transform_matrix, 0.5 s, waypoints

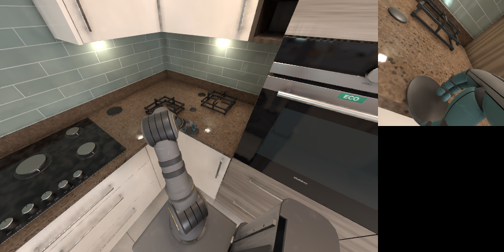R 334 -388 27, -4 -14 -99, -37 -92 15, 46, tips 13 10 104, 18 69 105, 4 68 106. Base. Head -54 43. Camera -12 91 619, 43 -59 -68, -81 -59 0
matrix: 0.928 -0.371 -0.043 0.334 -0.373 -0.917 -0.140 -0.388 0.012 0.146 -0.989 0.027; gripper: 0.046; thumb: 0.013 0.010 0.104; index: 0.018 0.069 0.105; middle: 0.004 0.068 0.106
base: 0.000 0.000 0.000
head: -0.940 0.750

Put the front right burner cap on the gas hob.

matrix: 0.954 -0.218 -0.206 0.339 -0.300 -0.679 -0.670 -0.375 0.006 0.701 -0.713 0.008
